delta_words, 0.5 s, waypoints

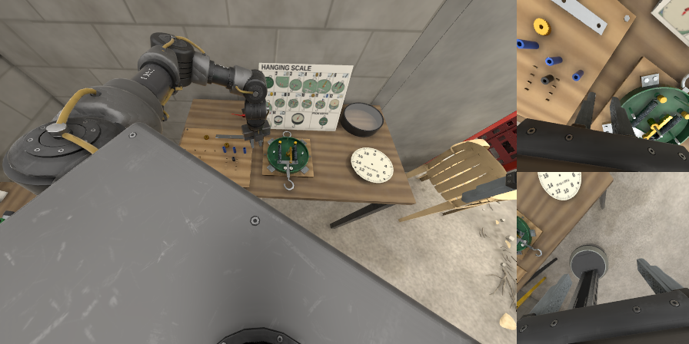R 458 316 74, 0 100 0, 83 0 -56, 110. L -10 648 473, 0 100 1, 96 0 29, 26. Base. Head 34 63. Camera 724, 0 89 45, 100 0 0

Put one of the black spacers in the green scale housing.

R right 0 tipaway 0 L left 103 down 19 near 40 ccw 9 E500500
